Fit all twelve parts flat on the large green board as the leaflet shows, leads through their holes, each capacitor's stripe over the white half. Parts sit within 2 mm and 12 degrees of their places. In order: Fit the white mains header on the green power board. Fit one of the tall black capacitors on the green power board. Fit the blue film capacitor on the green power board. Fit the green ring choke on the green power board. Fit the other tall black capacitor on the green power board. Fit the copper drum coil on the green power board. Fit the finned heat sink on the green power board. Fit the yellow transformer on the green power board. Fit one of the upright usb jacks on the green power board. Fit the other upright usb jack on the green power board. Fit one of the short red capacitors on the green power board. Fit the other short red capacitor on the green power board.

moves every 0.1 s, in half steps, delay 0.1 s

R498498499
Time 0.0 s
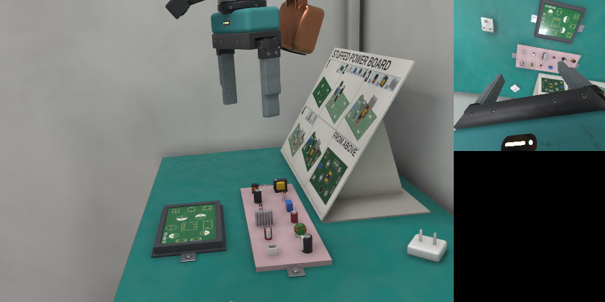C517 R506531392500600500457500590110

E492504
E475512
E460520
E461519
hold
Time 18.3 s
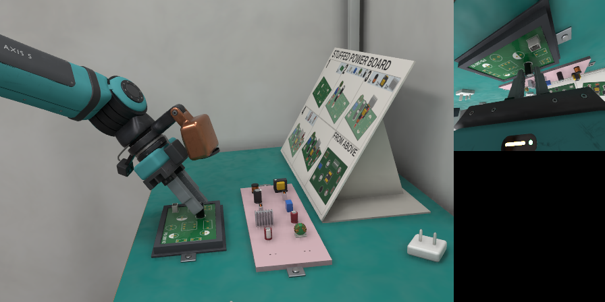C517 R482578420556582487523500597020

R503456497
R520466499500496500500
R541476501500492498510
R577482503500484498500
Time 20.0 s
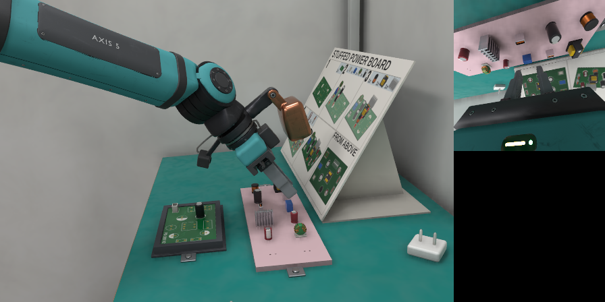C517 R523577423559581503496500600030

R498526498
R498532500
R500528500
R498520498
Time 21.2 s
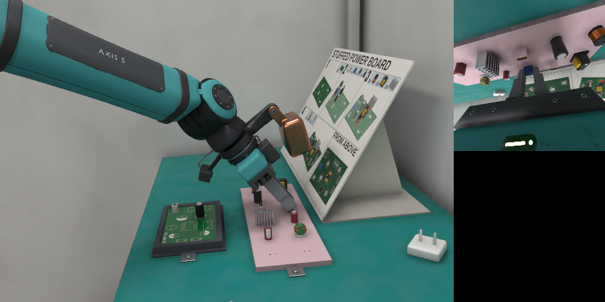C517 R523583423559581503496500600017

hold
R498496498500500500493
R498496498500500500504
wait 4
R500474498
R496452500
R482434501
R462432502
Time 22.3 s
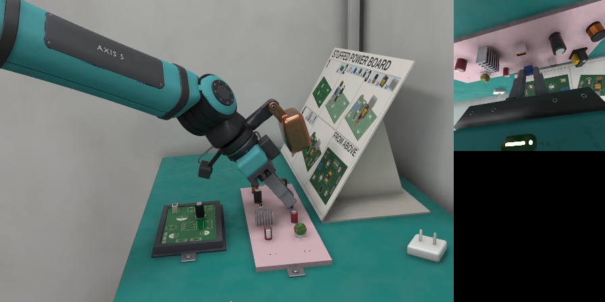C517 R523579423559581503496500600017

R434444507
R407458510
R387476513
R375486512
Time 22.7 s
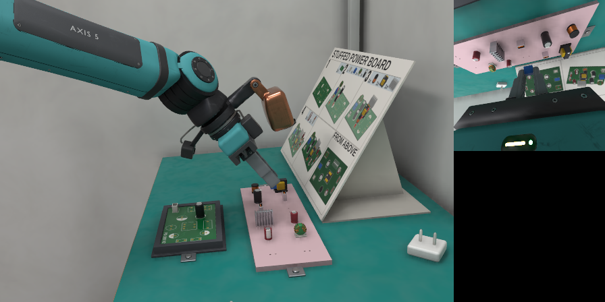C517 R512571425559581503496500600017

R369496514
R369502512
R379510513
R395514509
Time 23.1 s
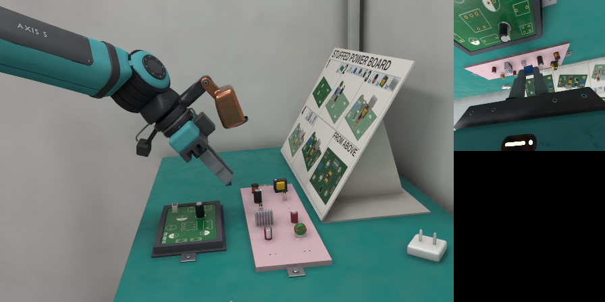C517 R491570427559580503496500600017

R422518509
R448520504
R472528501
R486534499
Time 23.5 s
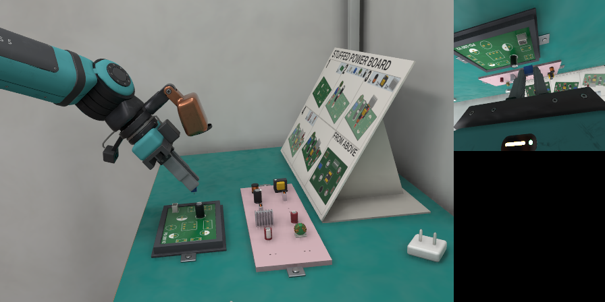C517 R478573429559581503496500600017

R494532498
R498522500
R498512498
hold
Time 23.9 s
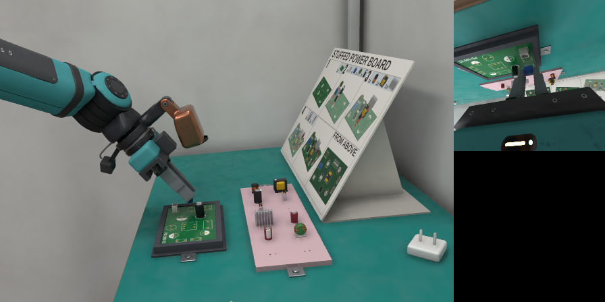C517 R477578429559581503496500600017

hold
R500498498
hold
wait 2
R498500498
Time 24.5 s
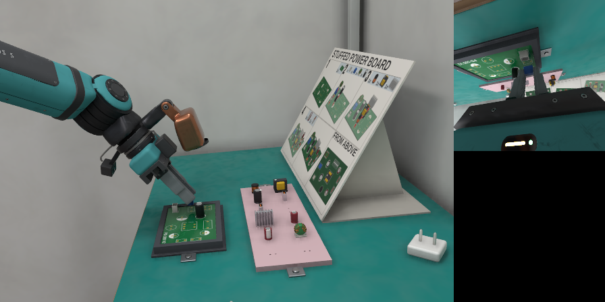C517 R477579429559581503496500600017

R498504498
R498506498
R500506498
R500506498
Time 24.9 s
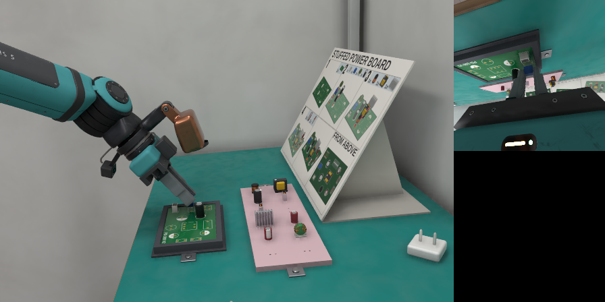C517 R477580429559581503496500600017

R500506498
R500506498
R498506498
R498504498
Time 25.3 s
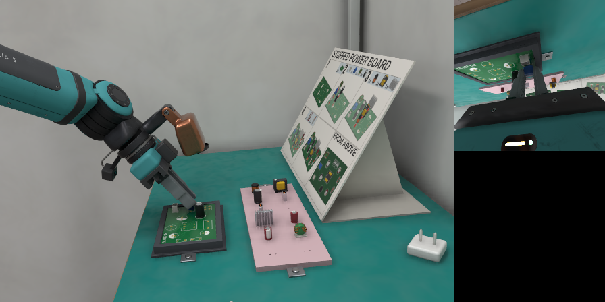C517 R478582429559581503496500600017

hold
hold
hold
R500498498500498500510
R500498498500498500505
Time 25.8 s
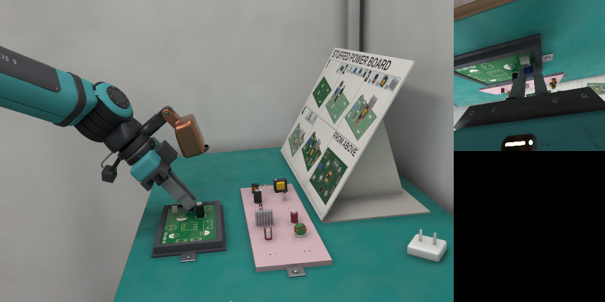C517 R477582429559581503495500600022

hold
hold
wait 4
R498476498
R498456498
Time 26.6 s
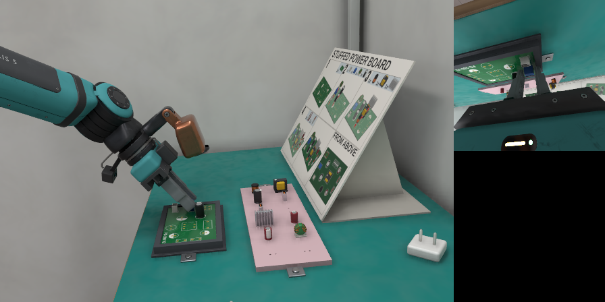C517 R478582429559581503495500600022

R498444498
R502448496
R517462487
R537472474
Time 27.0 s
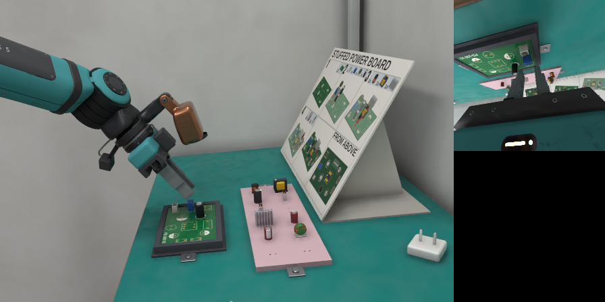C517 R478574429559581503495500600022

R566480456
R591482441
R614486426500500502500
R627488417
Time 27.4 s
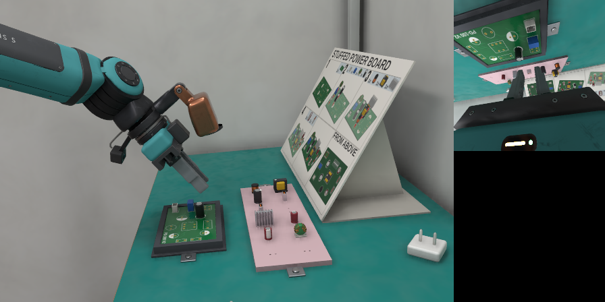C517 R489571422558581503495500600022

R633496413
R633502413500502500500
R621510421
R604520429
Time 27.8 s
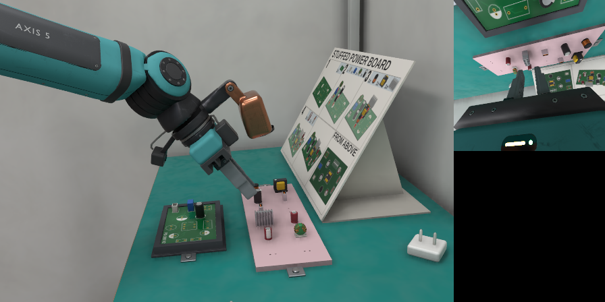C517 R511571408557582503495500600022

R577528448
R552528464
R527522481
R512510491
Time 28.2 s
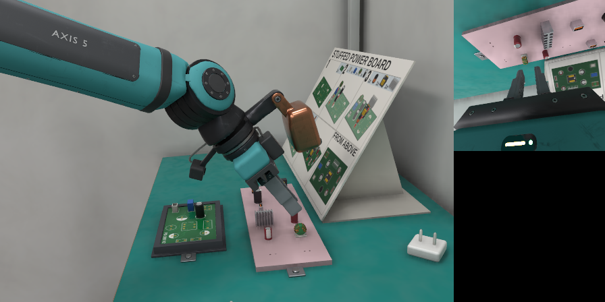C517 R523576400557582503495500600022

hold
hold
hold
R498512500
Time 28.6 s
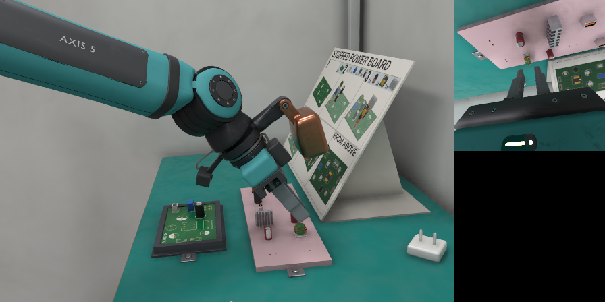C517 R524577399558582503495500600022

R498524500
R498532500
R498528498
R498522498
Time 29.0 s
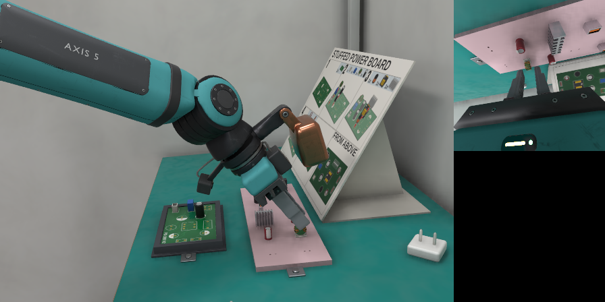C517 R524581399558582503495500600022

R498514498
hold
hold
hold
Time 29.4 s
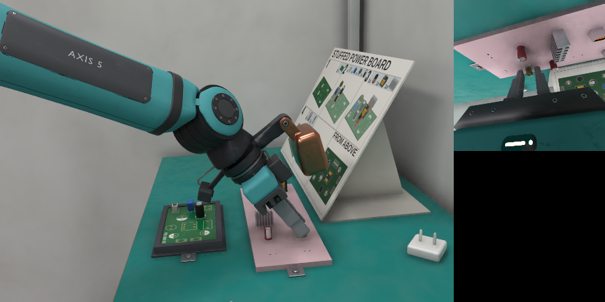C517 R524583399558582503495500600022

R498498500500500500484
hold
hold
hold
hold
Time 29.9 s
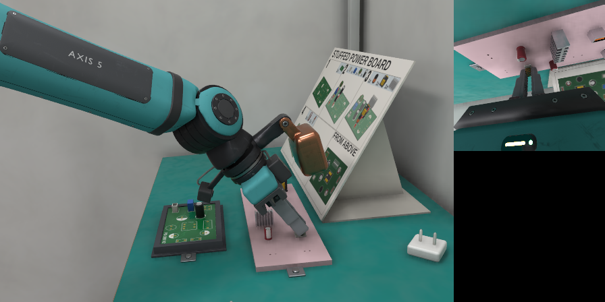C517 R524583399557582503495500600009

hold
R500474498
R498450500500498500500
R490432506500490500500
R479432513500478500500
R466448524500462500500
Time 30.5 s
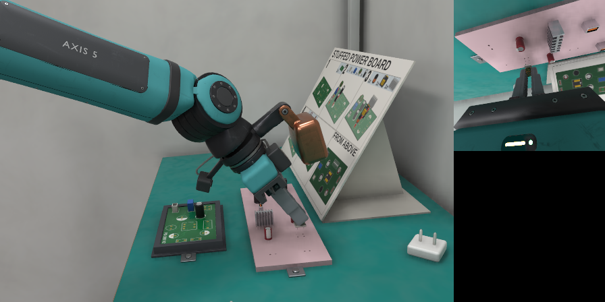C517 R523576400557582504493500600009

R453462534500448500500
R441478542500436500500
R436484547502430500500
R433488549502426501500
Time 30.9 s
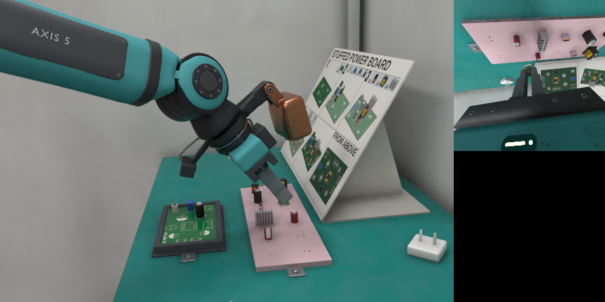C517 R516570406554582520464501593009

R431492550502424501500
R430494552503422499500
R429496552503422500500
R430500552503422500500
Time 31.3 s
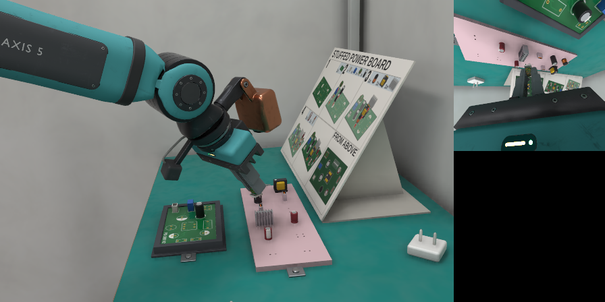C517 R505569414540582541428501570009

R430502553503422500500
R430506554501422502500
R430508552501422502500
R436510545501430502500
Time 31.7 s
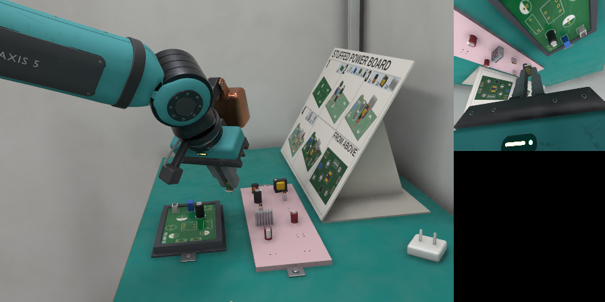C517 R494570423519582554406501533009

R445512539502438501500
R459514530502454502500
R472518521502468502500
R484526510
